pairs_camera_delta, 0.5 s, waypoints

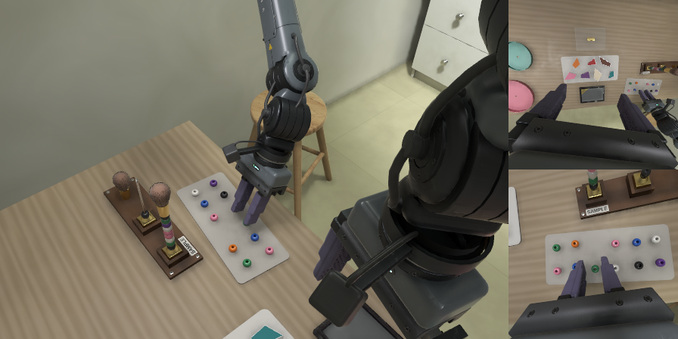R -18 83 918, -36 82 44, -62 -56 55, 30. L 95 128 412, -17 65 74, -44 -72 53, 94. Base. Camera 759, 0 -70 -71

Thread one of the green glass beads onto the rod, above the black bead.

R: position x=+0 y=+16 z=+18 rotation rx=+0.0 ry=+0.3 rz=-0.3 | L: position x=+0 y=+0 z=+0 | base forward=+0 left=+0 turn_left=+0.0
